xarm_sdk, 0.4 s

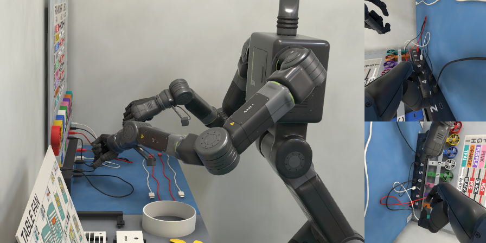R 455 -232 140, 49 -59 -64, 77 64 0, 11, tips 17 28 106, 17 66 108, 6 44 74, -9 40 66, -21 39 60. L 579 -32 61, 76 -4 -64, 5 100 0, 15, tips 17 -26 107, 17 -68 108, 6 -44 74, -10 -40 66, -22 -40 58. Base. Camera 546 1599 601, -15 -96 -23, -99 14 6
right.set_servo_cartesian([455.3, -232.2, 139.7, -180.0, 50.1, 130.0])
right.set_gripper_position(101)
right.move_thumb(17.2, 28.4, 106.3)
right.move_index(17.3, 66.1, 107.9)
right.move_middle(6.4, 43.6, 74.3)
right.move_ring(-9.5, 40.3, 66.0)
right.move_little(-21.2, 38.8, 59.7)
left.set_servo_cartesian([579.0, -32.1, 61.0, 179.9, 49.9, 177.0])
left.set_gripper_position(132)
left.move_thumb(16.9, -26.0, 106.5)
left.move_index(17.0, -68.3, 108.1)
left.move_middle(6.0, -43.6, 74.4)
left.move_ring(-10.3, -40.3, 65.9)
left.move_little(-22.0, -40.1, 58.3)
base.move(0.0, 0.0, 0.0)

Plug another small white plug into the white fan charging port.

right.set_servo_cartesian([455.1, -232.2, 139.8, -180.1, 50.1, 129.9])
right.set_gripper_position(103)
right.move_thumb(17.0, 27.8, 106.3)
right.move_index(16.9, 66.1, 107.8)
right.move_middle(5.7, 43.2, 74.3)
right.move_ring(-9.5, 40.3, 65.7)
right.move_little(-21.0, 38.8, 59.7)
left.set_servo_cartesian([544.3, -31.6, 125.4, 179.8, 49.9, 177.0])
left.set_gripper_position(130)
left.move_thumb(17.3, -25.4, 106.2)
left.move_index(17.0, -68.3, 107.9)
left.move_middle(6.0, -43.7, 74.6)
left.move_ring(-10.3, -39.8, 66.0)
left.move_little(-21.0, -39.1, 59.4)
base.move(-0.1, 0.0, 0.0)
